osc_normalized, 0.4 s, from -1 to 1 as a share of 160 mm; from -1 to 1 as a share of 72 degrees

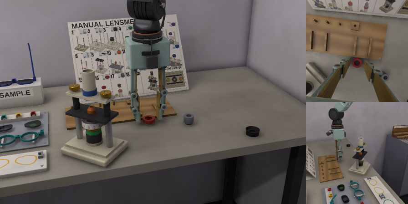R 866 330 35, 0 0 -100, 89 -46 0, 57. Base. Camera 194 -435 547, 61 67 -42, 74 -67 -1

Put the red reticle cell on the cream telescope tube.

[-0.001, 0.000, -0.002, 0.000, 0.000, 0.000, 0.80, 0.000, 0.000, 0.000]
